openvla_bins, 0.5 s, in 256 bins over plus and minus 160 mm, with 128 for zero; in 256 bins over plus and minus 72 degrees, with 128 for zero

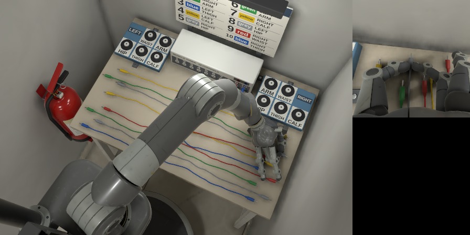R 404 139 1497, 60 64 48, -45 77 -46, 4, tips 0 -16 159, 30 106 170, 0 11 161, -30 116 164. Base. Camera 1470, -3 -36 -93

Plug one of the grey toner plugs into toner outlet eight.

123 101 87 124 117 111 1 128 126 130 128 123 130 128 131 131 128 121 133 128 128 128
